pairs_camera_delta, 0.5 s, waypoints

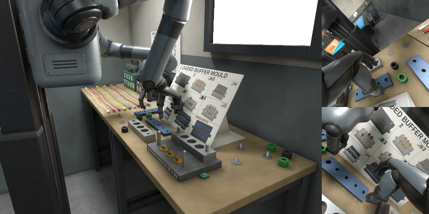R 37 27 957, 3 96 29, 82 -19 54, 70, tips 17 3 124, 27 90 125, 6 90 125, -13 40 66. L -50 -14 1087, 4 96 29, 82 -20 53, 70, tips 17 -3 124, 27 -90 125, 6 -90 125, -13 -40 67. Base. Camera 409, -3 -95 -30

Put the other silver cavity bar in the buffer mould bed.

R: position x=-1 y=-1 z=-1 rotation rx=+0.0 ry=+0.0 rz=-0.1 thumb thumb_x=+0 thumb_y=+0 thumb_z=+0 index index_x=+0 index_y=+0 index_z=+0 middle middle_x=+0 middle_y=+0 middle_z=+0 ring ring_x=+0 ring_y=+0 ring_z=+0 | L: position x=+0 y=+0 z=-1 rotation rx=+0.1 ry=+0.5 rz=-0.1 grip=-1 thumb thumb_x=+0 thumb_y=+0 thumb_z=+0 index index_x=+0 index_y=+0 index_z=+0 middle middle_x=+0 middle_y=+0 middle_z=+0 ring ring_x=+0 ring_y=+0 ring_z=+0 | base forward=-91 left=+3 turn_left=-4.4
